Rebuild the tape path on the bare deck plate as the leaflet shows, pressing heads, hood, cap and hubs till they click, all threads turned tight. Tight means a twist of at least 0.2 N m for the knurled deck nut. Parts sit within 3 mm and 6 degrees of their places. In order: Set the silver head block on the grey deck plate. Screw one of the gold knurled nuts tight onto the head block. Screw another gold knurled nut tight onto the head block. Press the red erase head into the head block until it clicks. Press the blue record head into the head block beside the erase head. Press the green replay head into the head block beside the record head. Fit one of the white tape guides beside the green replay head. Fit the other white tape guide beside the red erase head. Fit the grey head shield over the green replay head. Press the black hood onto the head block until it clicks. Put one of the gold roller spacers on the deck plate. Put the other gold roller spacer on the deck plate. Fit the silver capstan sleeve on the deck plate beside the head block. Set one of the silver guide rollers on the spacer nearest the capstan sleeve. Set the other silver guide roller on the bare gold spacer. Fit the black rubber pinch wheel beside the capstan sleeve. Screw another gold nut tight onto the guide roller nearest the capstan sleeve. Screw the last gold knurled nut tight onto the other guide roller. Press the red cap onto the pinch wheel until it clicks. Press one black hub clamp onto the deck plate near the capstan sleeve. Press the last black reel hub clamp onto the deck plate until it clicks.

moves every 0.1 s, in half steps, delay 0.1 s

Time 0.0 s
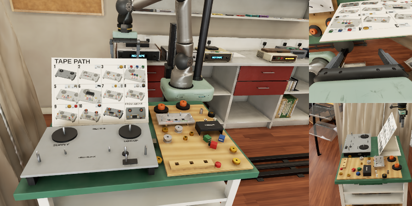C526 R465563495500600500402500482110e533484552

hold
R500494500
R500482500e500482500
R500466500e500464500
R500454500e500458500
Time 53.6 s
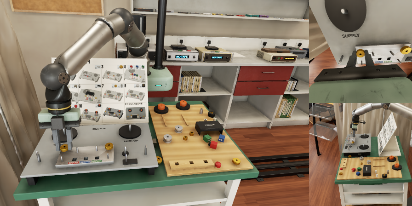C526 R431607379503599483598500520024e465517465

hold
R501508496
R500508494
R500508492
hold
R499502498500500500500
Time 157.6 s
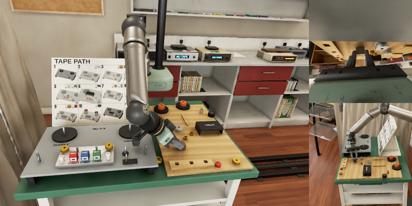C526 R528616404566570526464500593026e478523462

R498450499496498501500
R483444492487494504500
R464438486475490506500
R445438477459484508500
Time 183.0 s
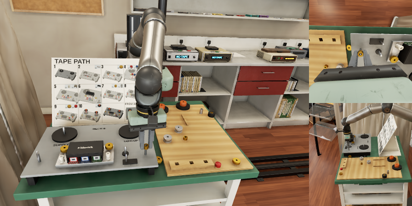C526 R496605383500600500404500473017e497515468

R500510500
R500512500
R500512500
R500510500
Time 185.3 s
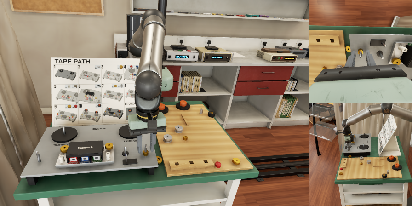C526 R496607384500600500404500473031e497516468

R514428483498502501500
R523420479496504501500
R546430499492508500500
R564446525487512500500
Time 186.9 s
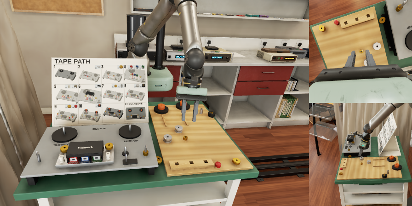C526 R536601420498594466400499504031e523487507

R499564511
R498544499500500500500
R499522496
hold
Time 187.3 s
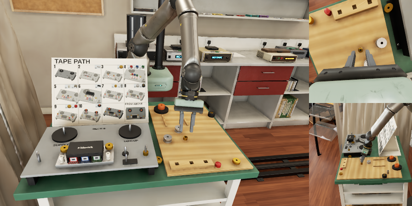C526 R536614422498594466400499504031e526493502

hold
hold
R498512494
R499526490
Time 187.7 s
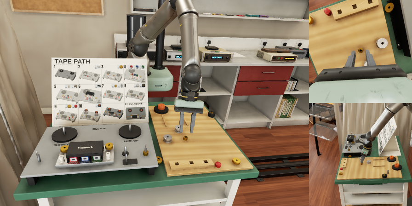C526 R536614421498594466400500504031e526493502

R499530490
R500524492499500498500
R500514494
hold
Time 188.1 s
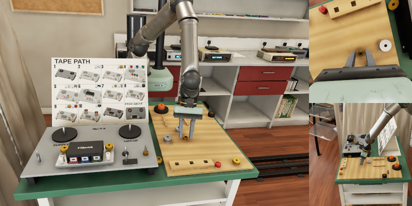C526 R536620419499594466400500504031e527496498

hold
hold
R498500501500500500477
hold
R500500500
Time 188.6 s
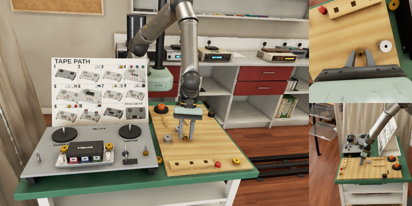C526 R536620419499594466400500504019e526497497

hold
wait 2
R500484500
R500466500
R498454501
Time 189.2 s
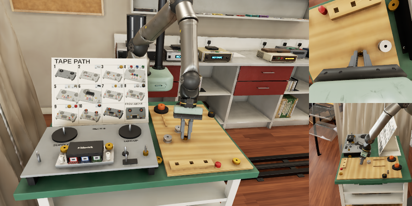C526 R536619419499594466400500504016e526496498

R493450498
R474450489500502500500
R450452479
R428456469500502500500
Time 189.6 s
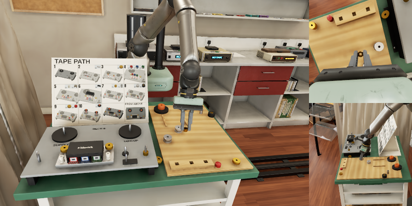C526 R533608418499594466400500505016e523490502

R417462466e455482488
R412468464500502500500e456486484
R412472464e450490479
R409476462500502500500e448494478
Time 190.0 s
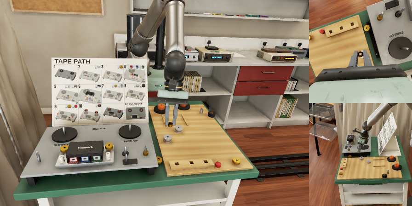C526 R515600411498594466400500506016e512485500

R408480463500504500500e449498477
R409486462e451502475
R409490462501502502500e450504473
R408492463e452508471
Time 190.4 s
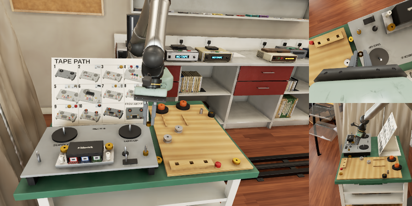C526 R495595403498594466400500508016e500485494

R408494463498502501500
R408498463498504499500
R407500461500504500500
R405500462
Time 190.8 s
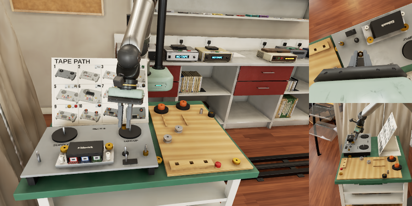C526 R472594393497594466401500510016e487489486

R408500463500502500500
R408500463
R407500461498502501500
R407500461498504501500
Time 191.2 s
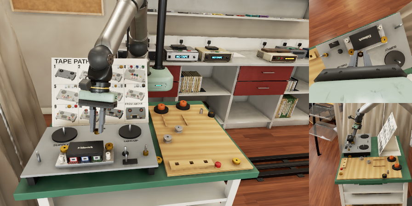C526 R453594385496594466401500511016e478493480

R408498463
R408500463500502500500
R408500463500502500500
R412504464
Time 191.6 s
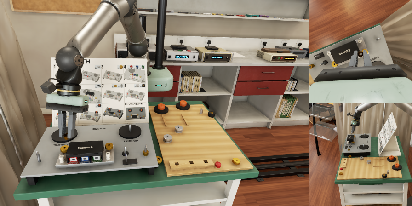C526 R432594377495594466401500513016e466502474

R421510467498502501500
R448520478
R476528488
R493518496
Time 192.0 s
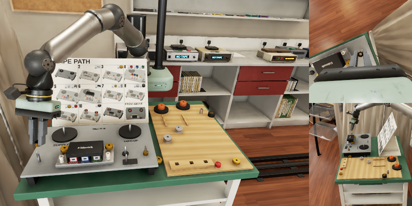C526 R416596370495594466401500515016e455515468

hold
hold
R500500500
hold
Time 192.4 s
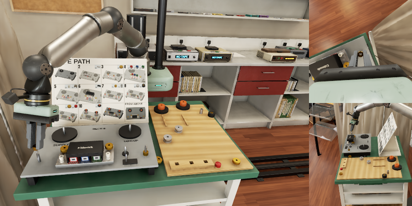C526 R415599370495594466401500515016e454516468

R501502502
R502506501
R502508499
R500510500
R500510500
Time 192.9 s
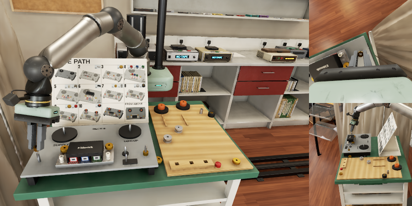C526 R415600370495594466401500515016e454517468

R501512502
R501516502499500498500
R500500500500500500500
hold
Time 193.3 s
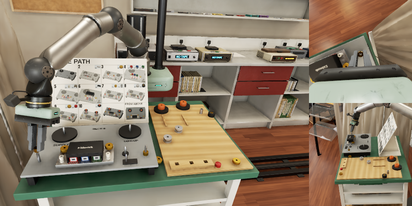C526 R415601370495593464401500515016e454516468

R500502500502500499500
hold
hold
hold
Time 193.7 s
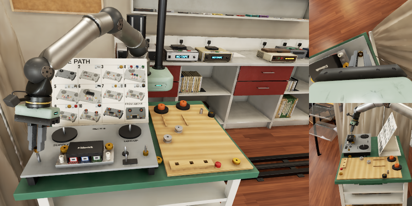C526 R415601370495594465401500515016e454517468

hold
R500504500
R500510500
R500514500
R500520500
R500524500
R499502498502500499500
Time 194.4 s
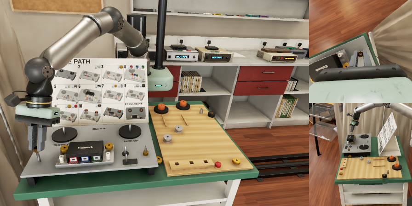C526 R415601370495593464401500515016e454516468

R499500498
hold
hold
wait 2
R501502502
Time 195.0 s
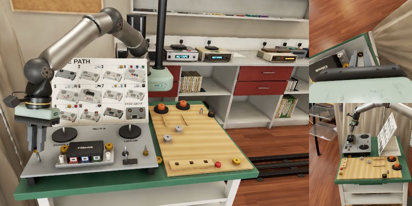C526 R415601370495594465401500515016e454517468

R501504504
R501504502
R502504499
R502504501
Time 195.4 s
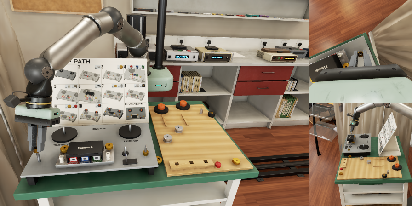C526 R415601370495593465401500515016e454516468

R504504505
hold
R500500508
R498500507
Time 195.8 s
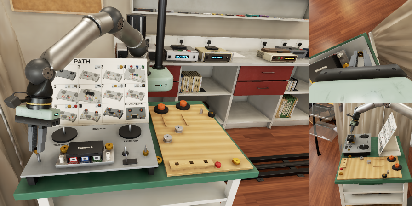C526 R415601370494593464401500515016e454516468

R495500506
R497500503
R498502499
R504502499
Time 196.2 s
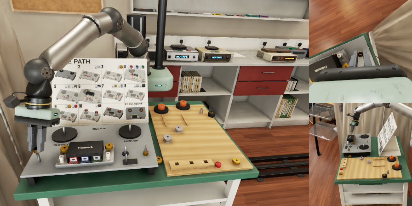C526 R415601370495594465401500515016e454517468

R506500500
R506498505
R505498509
R499498511
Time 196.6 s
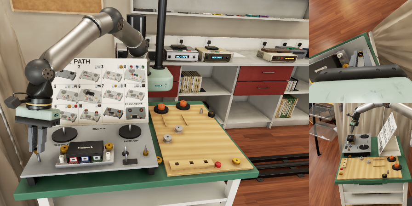C526 R415602369494593465401500515016e454517468

R495500510
R493500506
R494500502
R499500502
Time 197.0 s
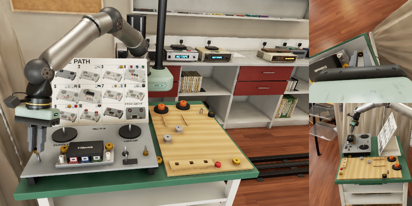C526 R415602370495593465401500515016e454516468

R501500504
R503500503
hold
R501500504
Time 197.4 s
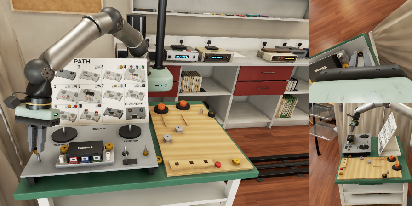C526 R415602370495593465401500515016e454517468

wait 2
R501504504
R501510504
R501514504
R501514504
R499514504
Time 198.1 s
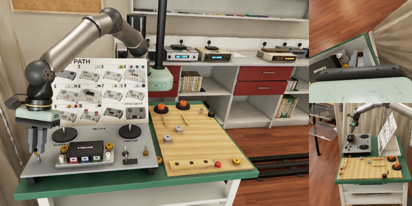C526 R415603369495593464401500515016e454517467

R499518504
R501498502502500499500
R501488504
hold
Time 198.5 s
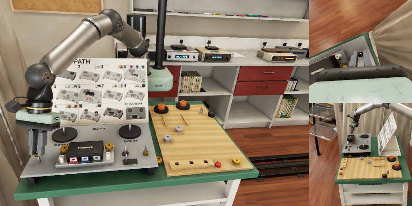C526 R415604369495593465401500515016e454518467

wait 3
R501502504502500499500
R501504504
R501508504
hold
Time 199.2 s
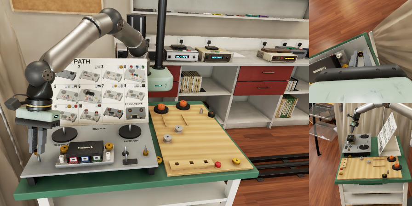C526 R415603369495593464401500515016e454517467

hold
R502510506
R501510504
R501512502
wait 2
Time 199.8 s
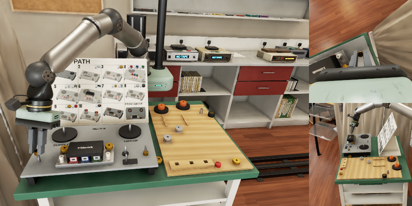C526 R415604369495593464401500515016e454518467

R501502502
R500504500
R500506500
R501508502
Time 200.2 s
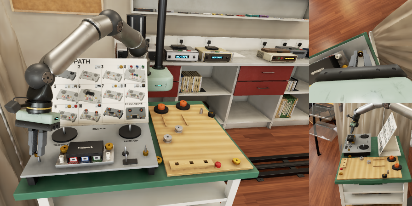C526 R415605369495594465401500515016e454519467

R500508500
R500508500
R500508500502500499500
hold
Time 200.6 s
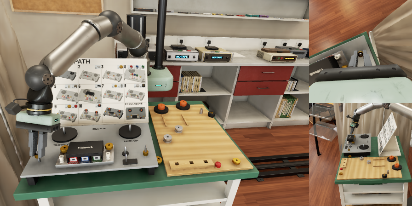C526 R415606369495594465401500515016e453519467

R501508502
R501508502502500499500
hold
R501510502
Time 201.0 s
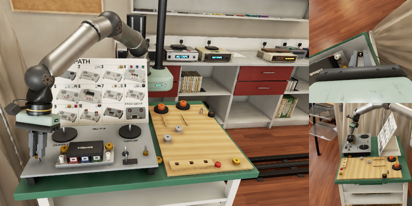C526 R415606369495594466401500515016e453520466

R501508502502500499500
R500508500
R500508500
R500506500
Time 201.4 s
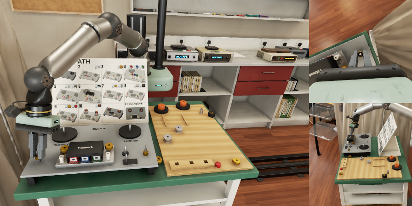C526 R415607369495594467401500515016e453521466

R500506500502500499500
R501506502
hold
R501502502
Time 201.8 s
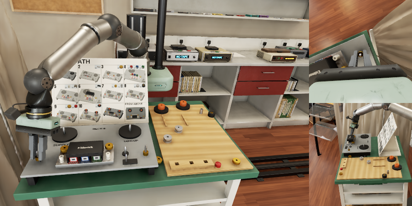C526 R415609369495595468401500515016e453522465

R500504500502500499500
R500506500
R500506500
R500506500
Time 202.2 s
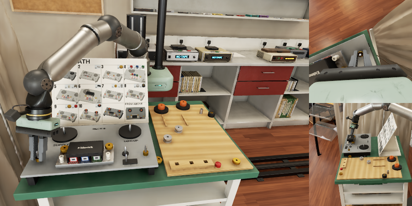C526 R415610369496595469401500515016e453523465

R500508500
R501508502
R501506502502500499500
R501508502
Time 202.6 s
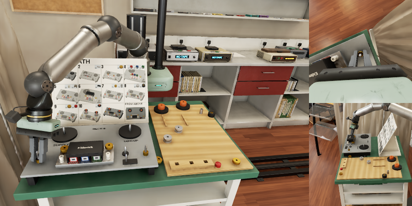C526 R415611369496595468401500515016e453524465

hold
R501510502
R501512502
R501512502502500499500
R501510502
hold
R501510502504500499500
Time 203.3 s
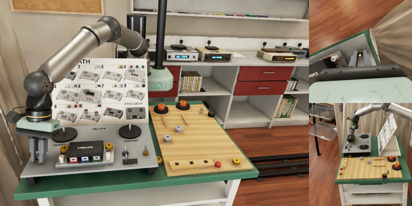C526 R415611369496595469401501515016e453525465

R500500500500500500500
hold
hold
hold
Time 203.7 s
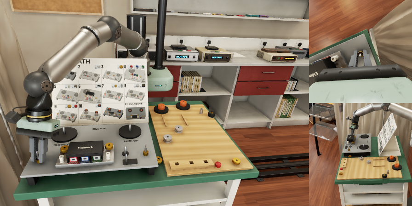C526 R415611369496595469401501515016e453524465

hold
R500500500500500500510
R500500500500500500508
hold
hold
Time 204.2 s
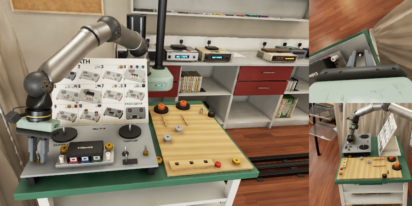C526 R415611369496595469401501515024e453524465

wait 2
R501484502500500500505
R501464504
R503448512
R509440522
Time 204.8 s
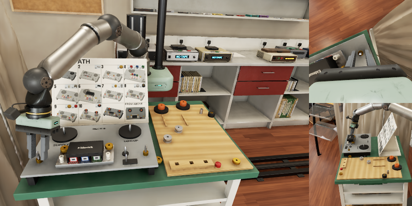C526 R415607370496595469401501515029e453522466

R519432542502500499500
R530430558
R545440568504502499500
R558452570506502498500
